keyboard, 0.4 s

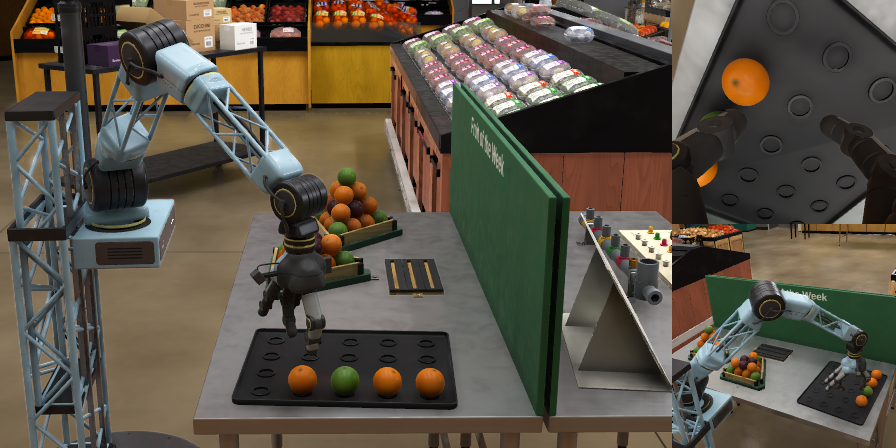R -73 740 1740, 0 100 0, -44 0 90, 67, tips 0 -46 176, 30 124 157, 0 44 179, -30 124 158. Base. Camera 845, 0 28 96, 100 1 0

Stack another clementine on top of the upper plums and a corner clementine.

> d3 f9 s41
